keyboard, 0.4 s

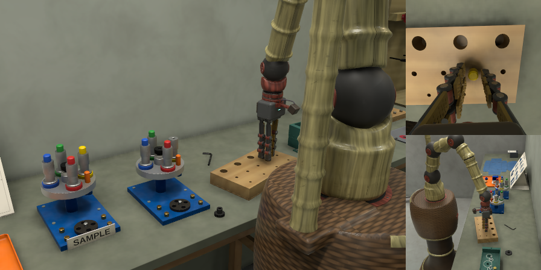R 220 548 1224, 0 100 -1, 66 0 75, 27. Base. Camera 618, 0 37 93, 100 -1 0

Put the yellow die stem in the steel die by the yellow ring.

> f6
